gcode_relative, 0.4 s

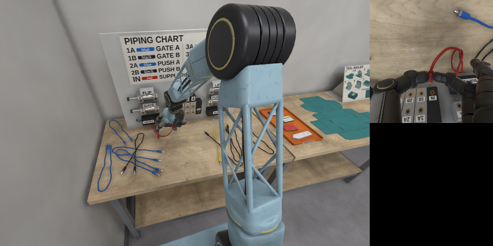R 737 52 122, 37 2 -93, 18 98 9, 6, tips 0 -17 159, 30 95 176, 0 12 161, -30 94 176. Base. Head -16 40. Camera 21 180 750, 74 -21 -64, -28 -96 0

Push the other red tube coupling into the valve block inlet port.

G91 G1 X50.0 Y-4.1 Z-16.9 A0.3 B0.3 C7.1 S0.0
